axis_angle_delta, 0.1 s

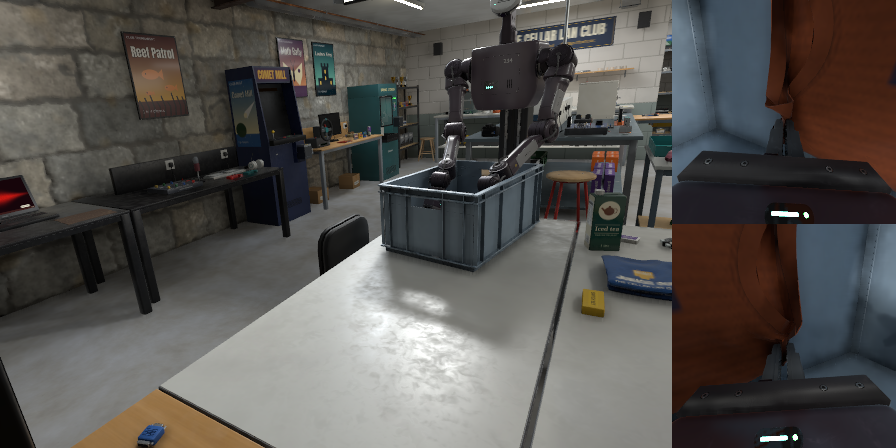R 588 -96 47, 41 -2 -91, 91 -4 41, 7. L 598 110 46, 41 -2 -91, -91 4 -41, 3. Base. Camera 2002 687 589, -70 -65 -30, -66 75 -8

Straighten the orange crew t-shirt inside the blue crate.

right position: 0.0 0.0 0.0; rotation: -0.01 1.00 0.00 0.6; gripper: 1.5
left position: -0.1 0.0 0.0; rotation: -0.02 1.00 0.00 0.6; gripper: 1.5
base: 0.0 0.0 0.0
